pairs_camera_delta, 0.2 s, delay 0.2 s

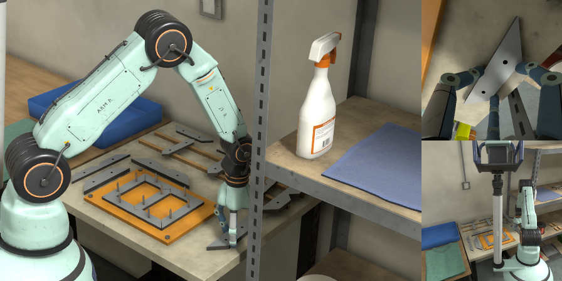R 58 232 1789, -3 88 48, 79 32 -52, 62, tips 0 -22 149, 38 28 147, -38 28 147. Base. Camera 1059, 1 -88 -47

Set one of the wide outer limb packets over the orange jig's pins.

position x=+1 y=+1 z=+0 rotation rx=-0.1 ry=+0.1 rz=-0.1 grip=-16 thumb thumb_x=+0 thumb_y=+21 thumb_z=-13 index index_x=-3 index_y=-21 index_z=-2 middle middle_x=+3 middle_y=-21 middle_z=-2 | base forward=+0 left=+0 turn_left=+0.0
